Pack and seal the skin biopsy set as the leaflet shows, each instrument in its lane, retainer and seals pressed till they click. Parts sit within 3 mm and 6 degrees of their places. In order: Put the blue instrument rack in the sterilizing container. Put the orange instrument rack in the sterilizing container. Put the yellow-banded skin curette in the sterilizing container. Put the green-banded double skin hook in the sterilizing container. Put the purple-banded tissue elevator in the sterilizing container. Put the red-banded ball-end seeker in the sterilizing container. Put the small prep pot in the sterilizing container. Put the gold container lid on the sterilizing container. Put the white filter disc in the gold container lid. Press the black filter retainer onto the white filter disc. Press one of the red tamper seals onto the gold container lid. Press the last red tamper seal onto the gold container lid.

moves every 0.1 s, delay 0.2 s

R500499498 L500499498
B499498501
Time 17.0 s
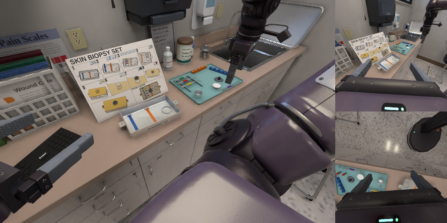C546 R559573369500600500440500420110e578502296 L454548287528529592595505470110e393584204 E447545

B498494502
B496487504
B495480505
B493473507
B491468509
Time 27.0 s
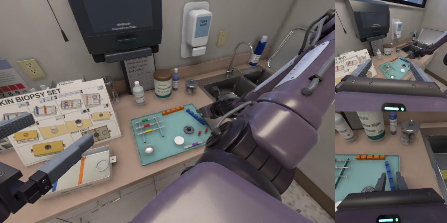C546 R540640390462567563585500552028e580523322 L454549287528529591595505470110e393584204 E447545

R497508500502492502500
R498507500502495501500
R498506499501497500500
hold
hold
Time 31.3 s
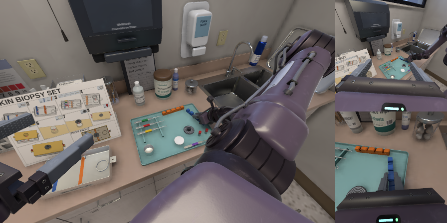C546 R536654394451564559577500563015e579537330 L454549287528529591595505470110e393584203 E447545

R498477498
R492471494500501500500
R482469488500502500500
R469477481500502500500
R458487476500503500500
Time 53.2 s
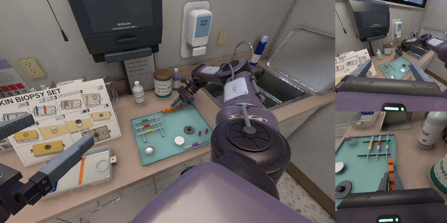C546 R503645403430565469459500591015e553562348 L454549287528529591595505470110e394584203 E447545

R481480472500512500500
R477488468501513501500
R473493464501514501500
R469496461500516501500
R468498459500517501500
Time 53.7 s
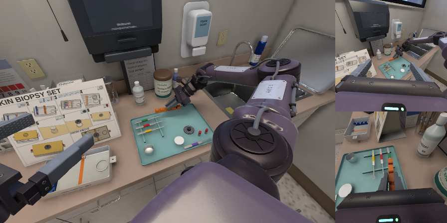C546 R492637388425565486481499598015e578556334 L454548287528529591595505470110e393584204 E447545

R468498458500518501500
R468498458500519500500
R468499460500519500500e503503497
R467499462500518501500e496505504
R466498465500518501500
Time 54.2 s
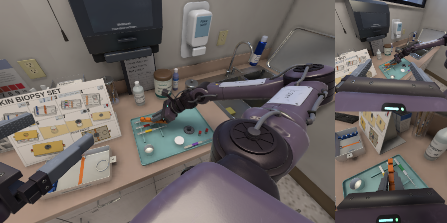C546 R475637367425565512516500599015e586555326 L454549287528529591595505470110e394584204 E447545

R466499466500519500500
R466500467500519499500
R465500468500518500500
R464499470501518500500
R468499474501517499500e432507536
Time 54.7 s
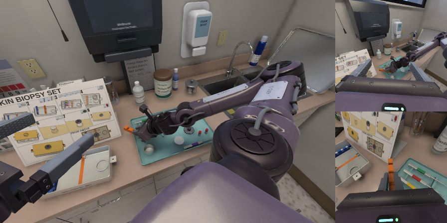C546 R456637348433565537549501587015e571558340 L454549287528529591595505470110e394584204 E447545

R475499480501513499500e439506525
R480498485501510500500e449511514
R482499485500509500500e453525508
R483499487500509500500e455536502
R486500491500508500500e462538497
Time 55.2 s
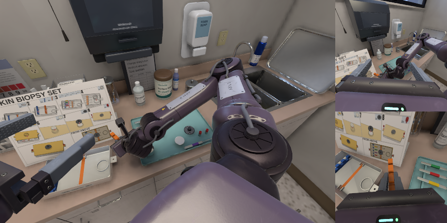C546 R442636337444565552568499573015e541565351 L454549287528529591595505470110e394584204 E447545

R488499492500506500500e470538492
R489499492500505500500e474543486
R487498490501504501500e479554476
R488498491501505500500e489567465
R491500493500506500500e494562457
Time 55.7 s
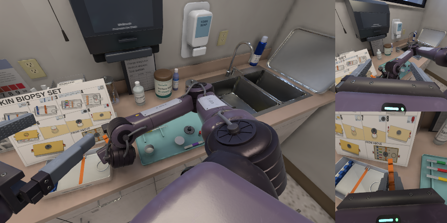C546 R434636332449564558575500566015e525589345 L454548287528529591595505470110e394583204 E447545

R491500493500507500500e493549458
R479499486501510500500e480541455
R467499478501514500500e463527460
R463499475501515500500e454509474
R464499477501513501500
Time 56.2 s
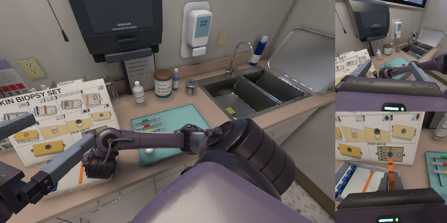C546 R421637325463565567587500549015e516616320 L454549287528529591595505470110e394584204 E447545

R469499480501510501500
R474500483501509501500
R480502486500507501500
R485504489500505500500
R492506494500503500500
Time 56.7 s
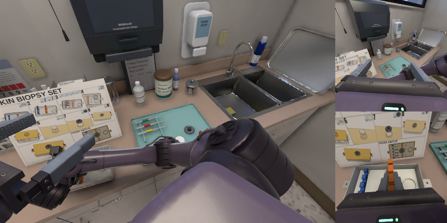C546 R408638316475564573594499533015e496614311 L454549287528529592595505470110e395583204 E447545

R498508498500502501500
R501505500
hold
hold
hold
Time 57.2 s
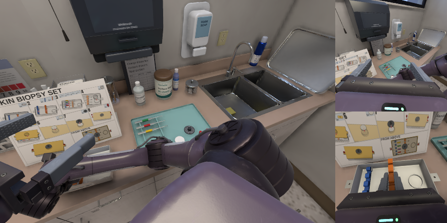C546 R405641314478564573596500529015e493612310 L454549287528529592595505470110e394584204 E447545

hold
hold
R502500501
hold
R502499501
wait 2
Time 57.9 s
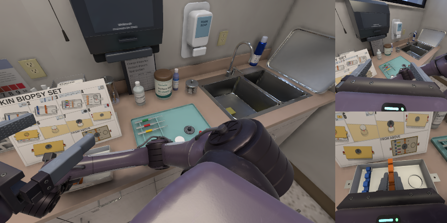C546 R405641315477564573596500529015e493612310 L454549287528529592595505470110e394584204 E447545

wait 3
R501500499
R501501499499500499500
R501502499
R502504499
R502504500
R502504500
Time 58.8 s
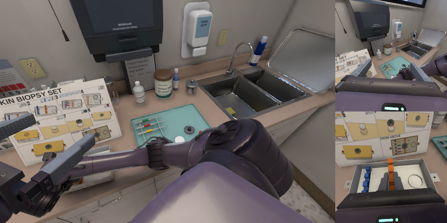C546 R405642314478565573596499529015e493613310 L454549287528529592595505470110e394584204 E447545

R501504500
R501505500
R501504500
R501504500
R501504500
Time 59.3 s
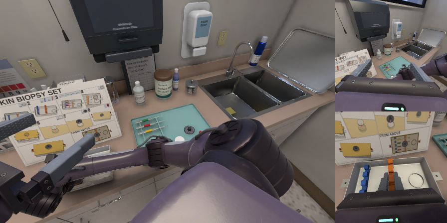C546 R406646315478565573596499529015e493612311 L454549287528529592595505470110e394584204 E447545

R502504499
R502504499
R501505500
R501504500
R501504499
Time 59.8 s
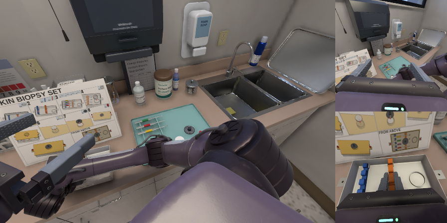C546 R406648315478565573596499529015e493611312 L454549287528529592595505470110e394584204 E447545

R501504499
R501504500
R502504500
R502504500
R501503500
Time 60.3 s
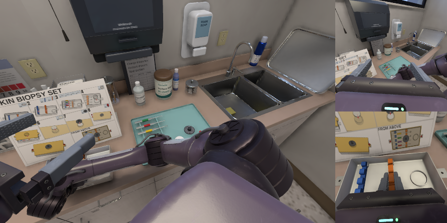C546 R405651315478565573596499529015e492611313 L454549287528529592595505470110e394584204 E447545

R501501500
R501501500499500500500
hold
hold
R501499500500500500500
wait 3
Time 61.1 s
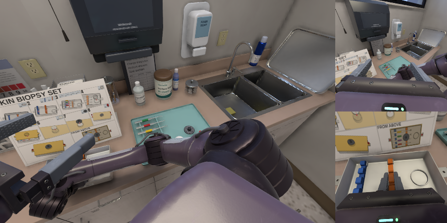C546 R405652315478565573596499529015e492610313 L454549287528529592595505470110e394584204 E447545

R501499500500500500513
hold
hold
hold
hold
hold
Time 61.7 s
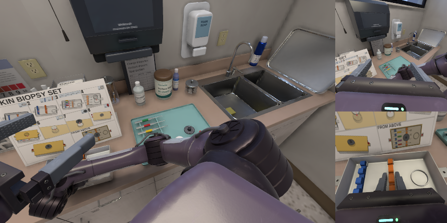C546 R405652315478565573596499529028e492610313 L454549287528529592595505470110e394584204 E447545

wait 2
R502495499
R502488499
R501480499
R503475501499499500495
R510475507499493500500
R517479514500487501500
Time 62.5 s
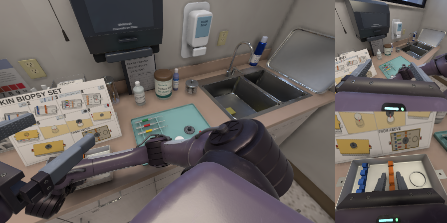C546 R405646314478565573596499530028e494612311 L454549287528529592595505470110e394584204 E447545

R524487520500484501500
R528493523500482500500
R528496523500482500500
R526497521500482500500e538455557
R525499519500482499500e540430563
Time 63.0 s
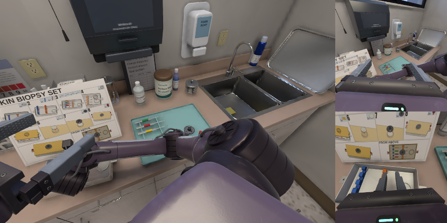C546 R416638324458565563584500555023e513610327 L454549287528529592595505470110e394584204 E447545

R526501519500483499500e548421552
R527501519499483499500e555431533
R527499519498482500500e559447514
R525498518499482501500
R524498518500482501500
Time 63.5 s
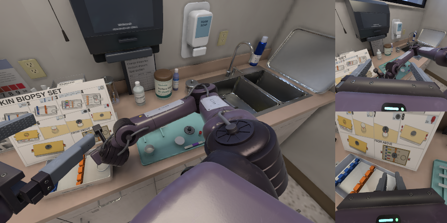C546 R430638334441566546561499579023e540575349 L454549287528529591595505470110e394584204 E447545

R523499518500481500500
R524500517500481500500
R524500517500482500500
R525500516500482500500
R526499516499482500500
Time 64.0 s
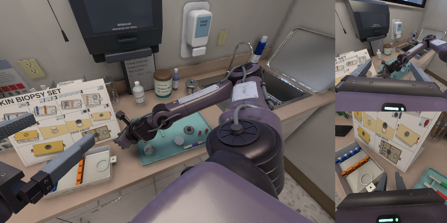C546 R443638344429566523530500595023e564562344 L454549287528529591595505470110e394584204 E447545

R527500517499482500500
R527500517500482500500
R528501517500483500500
R527501516500484500500
R526502515500484500500
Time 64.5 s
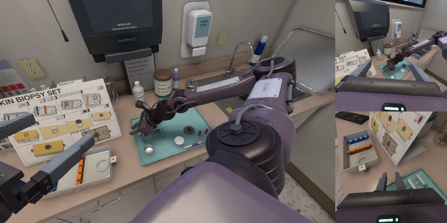C546 R458638355425567497497500600023e574555337 L454549287528529591595505470110e394584204 E447545

R524503514500486500500
R521505513499488500500
R517507510499490499500
R514509507500492499500
R508511503501494500500
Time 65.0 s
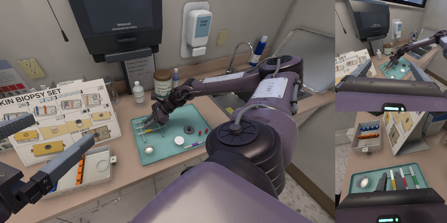C546 R471641364429566477471501596023e574555338 L454549287528529591595505470110e394584204 E447545

R502511499501496500500
R500507498
hold
R501499499500500500500
hold
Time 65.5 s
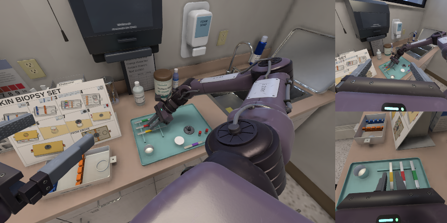C546 R473646365431567472463500593023e571557339 L454549287528529591595505470110e394584203 E447545

hold
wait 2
R499499498
hold
hold
R500499498
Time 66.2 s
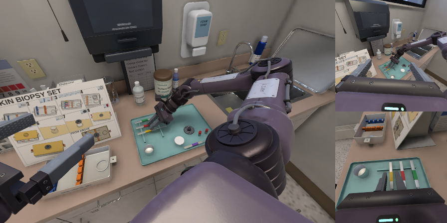C546 R473646365431567472463500593023e571557339 L454549287528529591595505470110e394584204 E447545

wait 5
R498504497
R495510496
R495512496501501499500
R496511496
R497508497500500500500
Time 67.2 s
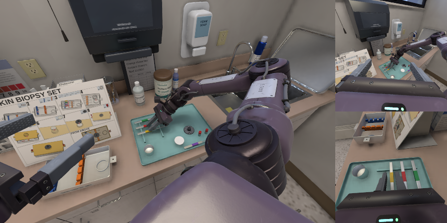C546 R472649364431567472463500593023e569559340 L454549287528529591595505470110e394584204 E447545

R498506498
hold
R500500498
hold
R500499499500500500477
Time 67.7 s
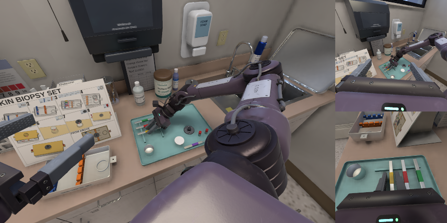C546 R471653363431567472463500593023e568560341 L454549287528529591595505470110e394584204 E447545

hold
hold
hold
hold
hold
hold
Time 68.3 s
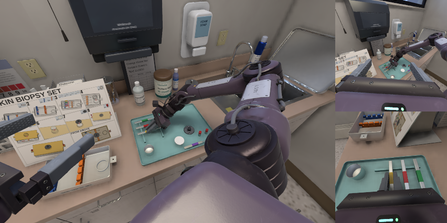C546 R470653364431567472463501593010e568560341 L454549287528529591595505470110e394584204 E447545

hold
R500494498
R500488498
R500482499
R498478497
R489474493
R477473486500500500500
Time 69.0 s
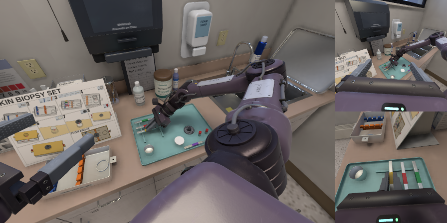C546 R470647363431567473463501593010e570558340 L454549287528529591595505470110e394584204 E447545

R464481480500501500500
R454489476
R451495474500501500500
R451497474500502500500e470512515
R452497473
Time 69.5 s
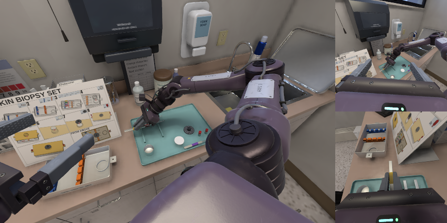C546 R453638354431567473464501593010e564561344 L454549287528529592595505470110e394584204 E447545

R452497473500501500500
R452499473500502500500
R452499474
R452499474500502500500
R452499474
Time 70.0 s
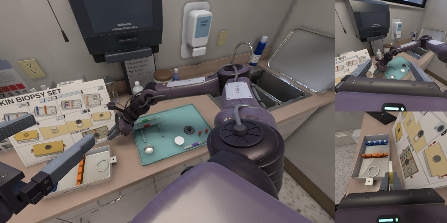C546 R426638340431567475467501594010e544569350 L454549287528529591595505470110e394584204 E447545

R452500474500501500500
R454502475500501500500e452509498
R458503476500502501500
R462504479
R468508482500501500500
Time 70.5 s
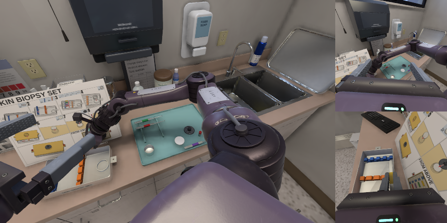C546 R400638326430567476469502595010e520575349 L454549287528529591595505470110e394584204 E447545

R474511485
R484515490
R493516495
R499514498
R502510500
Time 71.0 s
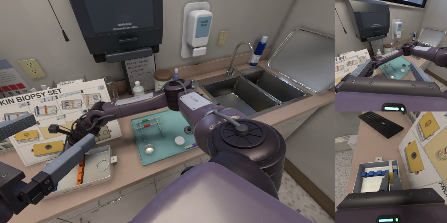C546 R386645319430567477470502595010e507580345 L454549287528529592595505470110e395584204 E447545

R502505499
hold
hold
hold
hold
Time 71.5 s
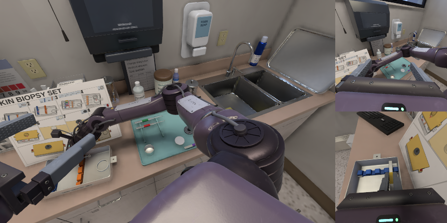C546 R385649319430567477470502595010e507581344 L454549287528529592595505470110e394584204 E447545

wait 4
R501499500
hold
hold
hold
R501500499
R501500500500499501500
R501502500
R501503500
R501503499
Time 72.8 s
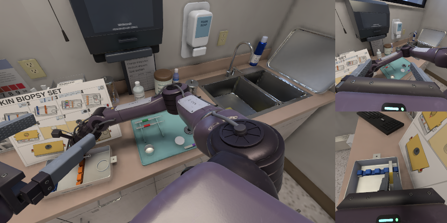C546 R385649319429567476469502595010e507581344 L454549287528529592595505470110e394584204 E447545

R501504499
R501504499
R501504499
R501505500
R500505500
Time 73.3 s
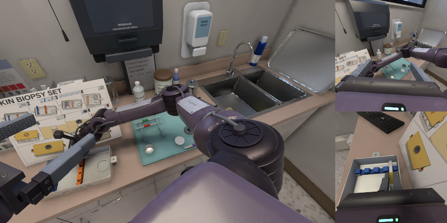C546 R385651319429566476469502595010e507582344 L454549287528529592595505470110e394584204 E447545

R500502500
hold
hold
R501500500500500500500
hold
hold
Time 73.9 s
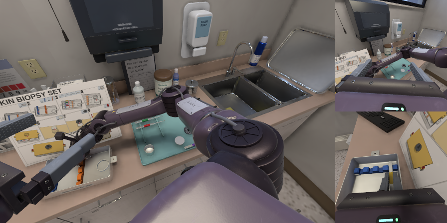C546 R385653319429566476470502595010e506583344 L454549287528529592595505470110e394584204 E447545

R501500500500499500510
R501500500500499500505
hold
hold
hold
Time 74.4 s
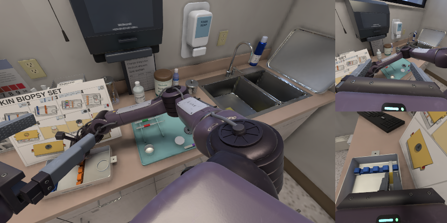C546 R385653319429566475469502595010e506583344 L454549287528529592595505470110e394584204 E447545

hold
hold
hold
hold
hold
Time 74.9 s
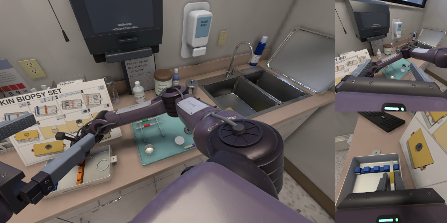C546 R385653319429566475469502595015e506583344 L454549287528529592595505470110e394584204 E447545

hold
hold
hold
R501493499
R501487499
R500479499
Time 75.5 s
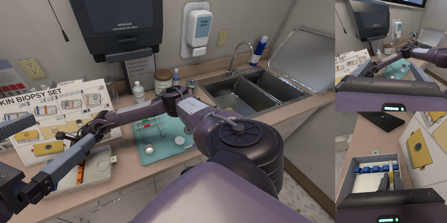C546 R386652319429566475469502595015e507583344 L454549287528529592595505470110e394584204 E447545

R503475500500500500508
R512473503
R523474508
R535481513500499500500
R544490517
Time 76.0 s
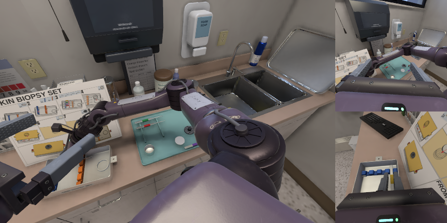C546 R390640321429566475469502595023e514577348 L455549287528529592595505470110e395584204 E447545

R548496519
R548499519500499501500
R547499519
R546500520500499500500
R545500523501498500500
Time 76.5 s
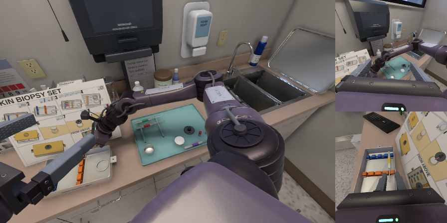C546 R415637332429565475468502595023e538572350 L454549287528529591595505470110e394584204 E447545

R544500525
R542499527
R540499529500499500500
R538499533
R536500535500499501500
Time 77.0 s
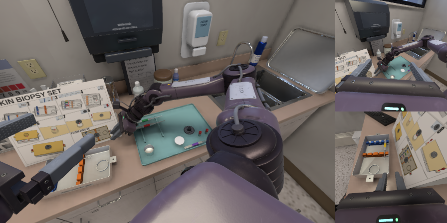C546 R439637348429565474466501594023e557564346 L454549287528529591595505470110e394584204 E447545

R533500536
R531499537500499500500
R528500536
R525501534501499500500
R522502530
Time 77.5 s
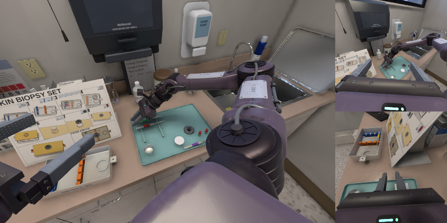C546 R456637368429565473464501593023e564561344 L454549287528529591595505470110e394584204 E447545

R519504525
R515507519500500500500
R511510513
R505512506
R502512501
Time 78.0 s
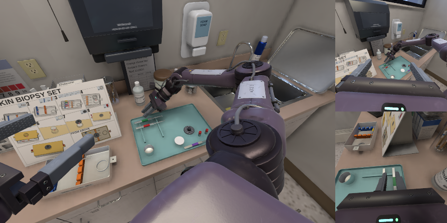C546 R466641382429564472464500593023e561562345 L454549287528529591595505470110e394584203 E447545

R500507498
hold
R501499498
R501499499
hold
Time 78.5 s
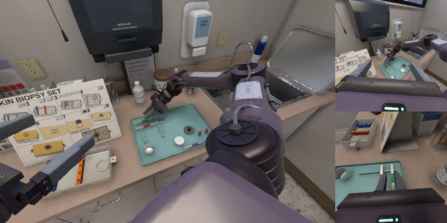C546 R466644382429565472464500593023e560564345 L454549287528529591595505470110e394584203 E447545

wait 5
R500499498
hold
hold
R497505499500499500500
R495512499
R495514498e489505504
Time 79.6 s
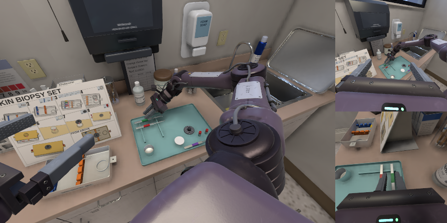C546 R466645383429565472464500593023e559564346 L454549287528529591595505470110e394584203 E447545

R495512497e491503503
R496508497
R498507497
hold
hold
